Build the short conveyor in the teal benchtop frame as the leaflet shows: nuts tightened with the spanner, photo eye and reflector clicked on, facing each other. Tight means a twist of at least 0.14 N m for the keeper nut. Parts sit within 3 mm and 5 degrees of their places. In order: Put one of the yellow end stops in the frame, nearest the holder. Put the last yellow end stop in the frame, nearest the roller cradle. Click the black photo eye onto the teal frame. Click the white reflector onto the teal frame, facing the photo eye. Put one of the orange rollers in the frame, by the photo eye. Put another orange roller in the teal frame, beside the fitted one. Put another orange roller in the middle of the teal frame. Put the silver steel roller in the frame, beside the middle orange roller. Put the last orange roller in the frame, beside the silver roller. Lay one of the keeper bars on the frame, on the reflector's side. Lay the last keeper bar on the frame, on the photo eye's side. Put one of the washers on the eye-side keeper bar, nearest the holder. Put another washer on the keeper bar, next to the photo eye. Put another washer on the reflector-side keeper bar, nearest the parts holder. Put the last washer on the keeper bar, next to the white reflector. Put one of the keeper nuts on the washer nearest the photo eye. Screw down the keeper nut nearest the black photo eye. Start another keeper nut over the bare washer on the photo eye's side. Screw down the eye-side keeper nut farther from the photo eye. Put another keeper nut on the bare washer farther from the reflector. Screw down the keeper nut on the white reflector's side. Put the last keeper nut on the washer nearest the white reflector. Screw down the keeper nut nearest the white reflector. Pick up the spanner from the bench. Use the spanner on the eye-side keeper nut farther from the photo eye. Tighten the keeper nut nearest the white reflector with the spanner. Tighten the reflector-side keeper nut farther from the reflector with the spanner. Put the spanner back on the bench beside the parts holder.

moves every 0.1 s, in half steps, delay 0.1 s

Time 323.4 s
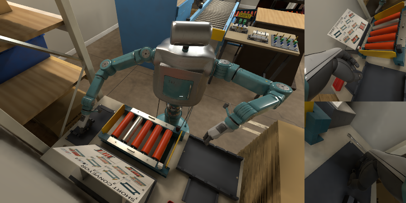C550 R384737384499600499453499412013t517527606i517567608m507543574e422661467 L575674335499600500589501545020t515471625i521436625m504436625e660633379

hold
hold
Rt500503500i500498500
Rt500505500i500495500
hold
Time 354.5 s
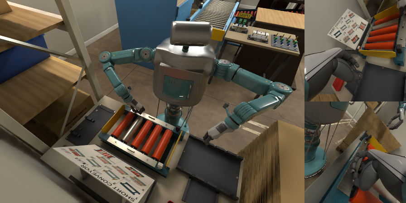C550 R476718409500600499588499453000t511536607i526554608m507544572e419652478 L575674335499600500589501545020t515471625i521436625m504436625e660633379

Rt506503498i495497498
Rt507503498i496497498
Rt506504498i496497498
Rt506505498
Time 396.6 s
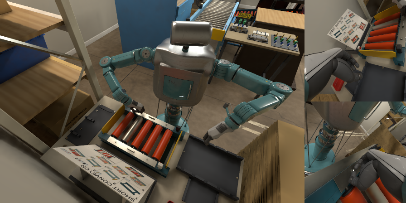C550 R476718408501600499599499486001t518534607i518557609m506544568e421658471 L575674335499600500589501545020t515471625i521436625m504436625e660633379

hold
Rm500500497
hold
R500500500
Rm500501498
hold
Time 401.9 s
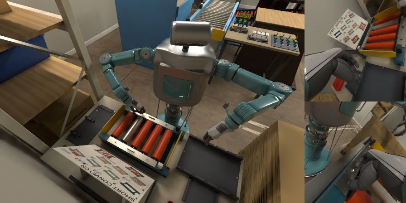C550 R476718408501600499594499466017t517524608i517568608m506543568e420655476 L575674335499600500589501545020t515471625i521436625m504436625e660633379

Rm500501505
hold
hold
hold
hold
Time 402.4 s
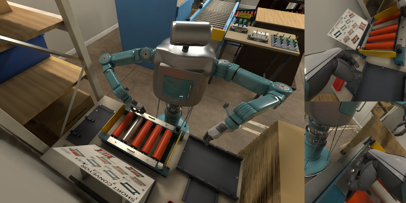C550 R476718408501600499594499466018t517524607i517570608m506544574e420655476 L575674335499600500589501545020t515471625i521436625m504436625e660633379

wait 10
R500500500500496500500
R500500500500492500500
R500500500500490500500
R500500500500490500500
R500500500500490500500
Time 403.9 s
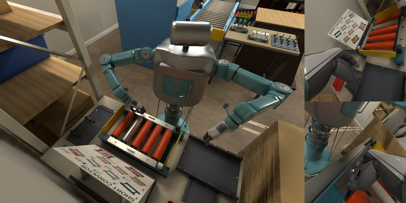C550 R476718408501600499596499471018t517524607i517570608m506544574e420656475 L575674335499600500589501545020t515471625i521436625m504436625e660633379

R502500499500490500500
R502500499500490500500
R500500500500490500500
R500500500500490500500
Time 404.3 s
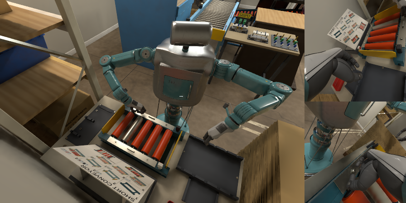C550 R476718408501600499598499478018t517524607i517570608m506544574e420657473 L575674335499600500589501545020t515471625i521436625m504436625e660633379

R500500500500490500500
R500500500500490500500
R500500500500492500500
R500500500500494500500
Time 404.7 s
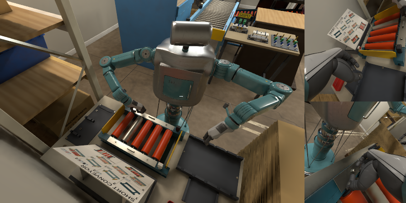C550 R476718408501600499599499485018t517524607i517570608m506544574e421658472 L575674335499600500589501545020t515471625i521436625m504436625e660633379

hold
hold
R497474500500502500500t500503500i500497500
R490452498500506500500t500502499i500498499
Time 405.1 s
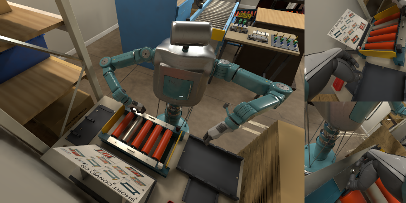C550 R476718408501600499599499488018t517524607i517570608m506544574e421658471 L575674335499600500589501545020t515471625i521436625m504436625e660633379

R478454495500518500500t500504499i500496499m500500497
R469470494500532500500t500499500i500499500m500499500
R462478492500538500500t500501499i500498499m500500499
R461480490500538500500t501500500i500500501m500500502
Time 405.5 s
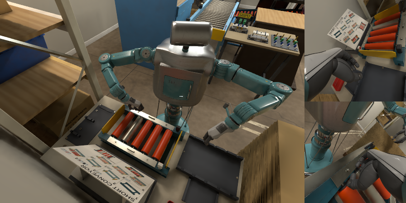C550 R472709407501600499597499475013t517527606i517567607m506544572e419652475 L575674335499600500589501545020t515471625i521436625m504436625e660633379

R461482490500538500500i500498500m500500501
R460484491500538500500t500500501i500500501
R460484491500538500500
R458486490500538500500i500501500
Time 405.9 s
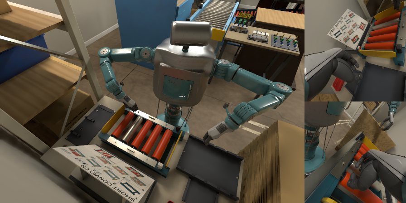C550 R463705406501600499586499449012t518527606i517566608m506543574e419645482 L575674335499600500589501545020t515471625i521436625m504436625e660633379

R458488490500538500500
R457490491500540500500
R457492491500540500500
R458494490498538501500
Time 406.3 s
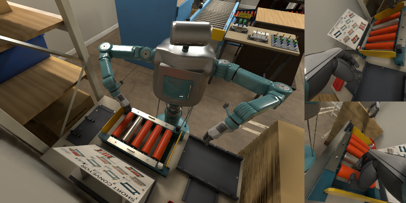C550 R455703404501600499568499427013t517527607i517567608m506543574e419639487 L575674335499600500589501545020t515471625i521436625m504436625e660633379

R457496488498538501500
R456498490500538500500
R456498490500538500500
R457498491500538500500
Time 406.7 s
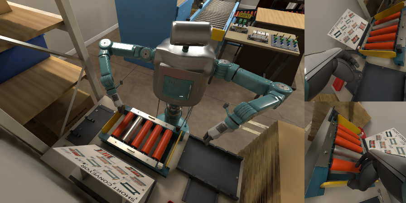C550 R445702401500600499545499411013t517527607i517567608m506543574e420635490 L575674335499600500589501545020t515471625i521436625m504436625e660633379

R457500491500538500500
R457502491500538500500
R457504488498538501500
R457506488498538501500
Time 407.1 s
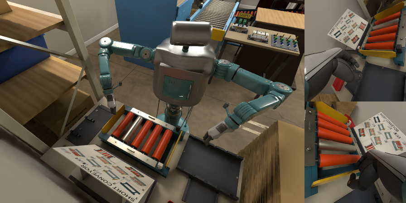C550 R436702399500600499519499402013t517527607i517567608m506543574e420633491 L575674335499600500589501545020t515471625i521436625m504436625e660633379

R458510490500540500500
R460512491500540500500
R460514491500538500500
R460516491500538500500
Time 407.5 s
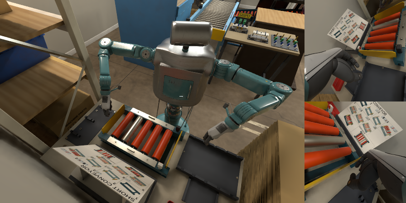C550 R427704397500600499490499400013t517527607i517567608m506543574e420634491 L575674335499600500589501545020t515471625i521436625m504436625e660633379

R458518490500538500500
R458518490500540500500
R461518490500540500500
R461518490501538502500
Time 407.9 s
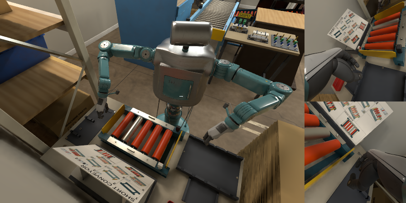C550 R419707395500600499463499407013t517527607i517567608m506543574e419638488 L575674335499600500589501545020t515471625i521436625m504436625e660633379

R461518490501538502500
R460516491498538501500
R460516491498538501500
R461518490500538500500
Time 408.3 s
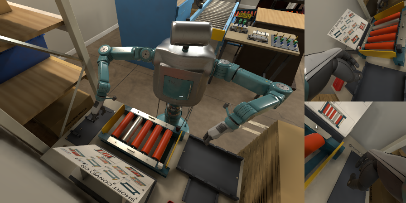C550 R410711393500600499438499421013t517527607i517567608m506543574e419644484 L575674335499600500589501545020t515471625i521436625m504436625e660633379

R461518490500538500500
R461518490501538502500e500526469
R461518490501538502500
R460518489498538501500
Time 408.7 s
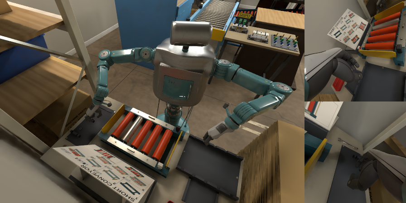C550 R402715392500600499419500442013t517527607i517567608m506543574e419650478 L575674335499600500589501545020t515471625i521436625m504436625e660633379

R461518490500538500500
R460518491500538500500
R461518490501538502500
R461518490500540503500
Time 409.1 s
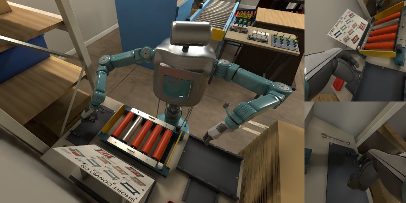C550 R393719390500600499406500466013t517527607i517567608m506543574e420656471 L575674335499600500589501545020t515471625i521436625m504436625e660633379

R461518490498540501500
R460516491500538500500
R460516491500538500500
R461518490501538502500
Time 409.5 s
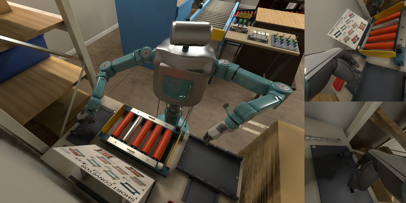C550 R385722388500600500400500495013t517527607i517567608m506543574e423662461 L575674335499600500589501545020t515471625i521436625m504436625e660633379

R461518490501538502500
R461518490498538501500
R465518492498534501500
R471518493501528502500
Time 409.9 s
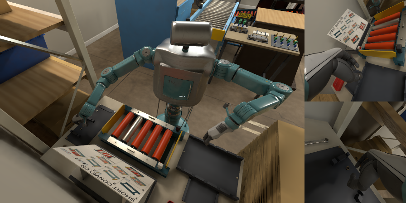C550 R376726386500600500403500523013t517527607i517567608m506543574e427666448 L575674335499600500589501545020t515471625i521436625m504436625e660633379

R479520494501518502500
R487522497
R494516499500502503500
hold
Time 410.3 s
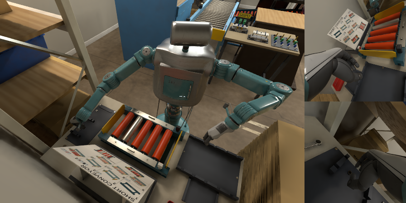C550 R372731385500600500407500536013t517527607i517567608m506543574e432667438 L575674335499600500589501545020t515471625i521436625m504436625e660633379

hold
hold
hold
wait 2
R500512500500496500500
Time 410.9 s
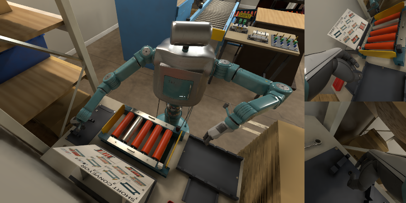C550 R371731385499600500407499537013t517527607i517567608m506543574e432667437 L575674335499600500589501545020t515471625i521436625m504436625e660633379

R500524503502494499500
R500528503502494499500
R500522500
R500518500
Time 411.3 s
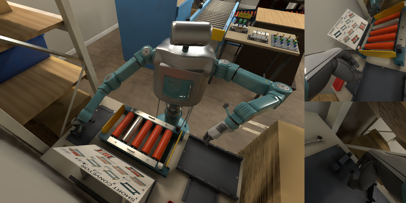C550 R371735385499600501406499534013t517527607i517567608m506543574e433668437 L575674335499600500589501545020t515471625i521436625m504436625e660633379

R500512500
R500506500
hold
Rt500503500i500497500
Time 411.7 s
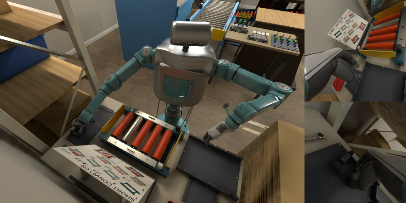C550 R371737385499600501406499533013t517527606i517567607m506543574e434669436 L575674335499600500589501545020t515471625i521436625m504436625e660633379

R500506500t500505500i500495500
Rt501505500
Ri501496500
R500504500i501496500
Ri500496501
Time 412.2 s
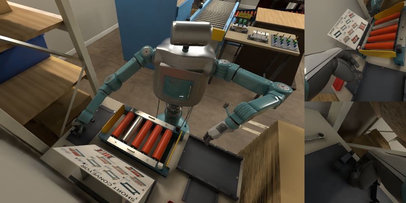C550 R371737385499600500406499533006t517532606i518562607m506543574e434669435 L575674335499600500589501545020t515471625i521436625m504436625e660633379

Rt500502501i500496501
Rt500502500i500498500
Rt500500499i500499499
Rt500502498i500498498m500500497
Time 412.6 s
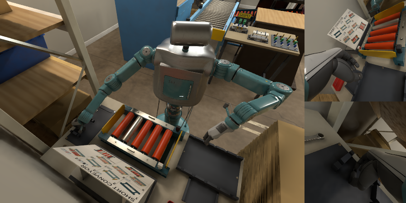C550 R371737385499600500406499533003t517533607i518559608m506543574e434669435 L575674335499600500589501545020t515471625i521436625m504436625e660633379

hold
Rt500503499i500497499m500500497
Rm500500497
Rm500500497
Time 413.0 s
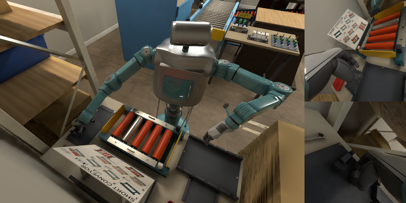C550 R371737385499600501406499533002t517534605i518558607m506543571e434669435 L575674335499600500589501545020t515471625i521436625m504436625e660633379

Rm500500497
Rm500500497
R501502502
R501500502m500501498
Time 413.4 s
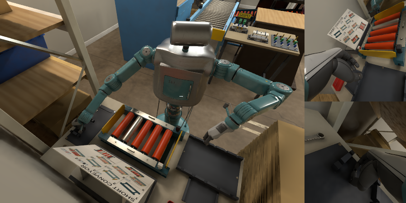C550 R371737385499600501406499533002t517534606i518559607m506543567e434669435 L575674335499600500589501545020t515471625i521436625m504436625e660633379

R500496500
R500492500
R500480500
R504470499
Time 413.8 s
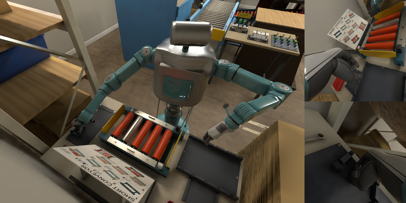C550 R371736385499600501406499533002t517534606i518558607m506544565e434669436 L575674335499600500589501545020t515471625i521436625m504436625e660633379

R517462492500490500500
R533456484500480500500e473486543
R548454477499470498500
R557454475499464498500
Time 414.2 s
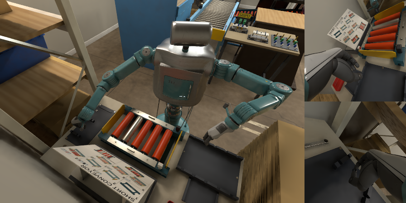C550 R376728382499600500403499524002t517534606i518558607m506544565e430667442 L575674335499600500589501545020t515471625i521436625m504436625e660633379

R561456474502462499500
R560454472502462499500
R561454471502462499500
R561454471499464498500
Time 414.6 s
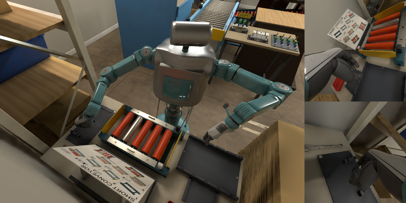C550 R389718377499600500400499497002t517534606i518558607m506544565e426664450 L575674335499600500589501545020t515471625i521436625m504436625e660633379

R560454472499464498500
R559454471500462500500
R560456469502462499500
R563460470500462497500
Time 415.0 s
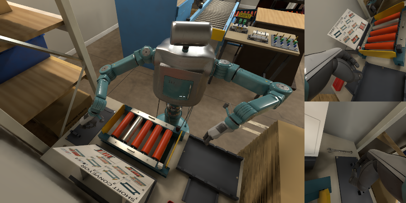C550 R402708370499600500405499469002t517534606i518558607m506544565e424662452 L575674335499600500589501545020t515471625i521436625m504436625e660633379

R566470470499462498500e498488494
R569480468500464500500e501492489
R570494466500464500500
R572508465500462497500
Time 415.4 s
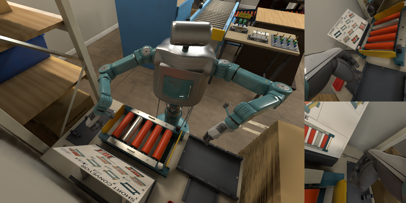C550 R416703364499600500416499445002t517534606i518558607m506544565e424660451 L575674335499600500589501545020t515471625i521436625m504436625e660633379

R570518466500462497500
R570520466500462500500
R572522468500462500500
R567522469500464500500
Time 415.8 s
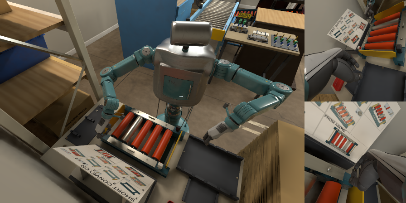C550 R431706357499600500435499424002t517534606i518558607m506544565e426662447 L575674335499600500589501545020t515471625i521436625m504436625e660633379

R558524474499470498500
R546526478499476498500
R528530487500486500500
R513528494e505506496
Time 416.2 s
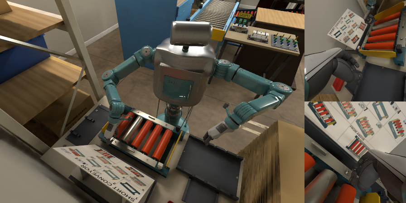C550 R442711351500600500452500412002t517534606i518558607m506544565e429666443 L575674335499600500589501545020t515471625i521436625m504436625e660633379

R503518497
hold
R500502500499500498500
hold
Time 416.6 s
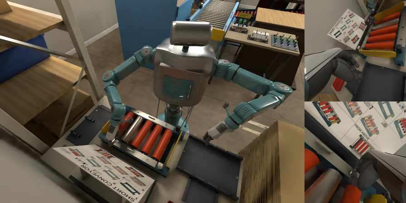C550 R443715351500600500453500412002t517534606i518558607m506544565e430667442 L575674335499600500589501545020t515471625i521436625m504436625e660633379

hold
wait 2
R498506501
R497512500500500503500
R499514498
